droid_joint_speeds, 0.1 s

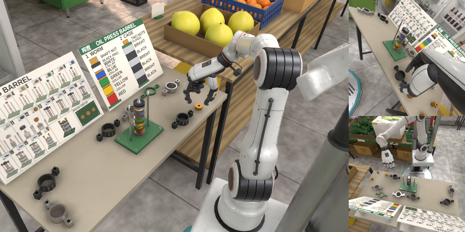R joints 67 6 111 17 82 -125, 358 -346 136, -2 5 -100, 95 33 0, 29, tips 21 31 176, 21 102 178, 9 62 105, -14 57 94, -30 56 84. Torso joints 406. Base. Camera 73 635 959, 27 -69 -67, -91 -41 6

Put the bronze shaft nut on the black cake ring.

[0.07, 0.40, -0.33, 0.05, -0.06, -0.18, 0.78, 0.000, 0.000, 0.000, 0.000, 0.000, 0.000, 0.000, 0.000, 0.000, 0.000, 0.000, 0.000, 0.000, 0.000, 0.000, 0.000, 0.000, 0.000, 0.00]
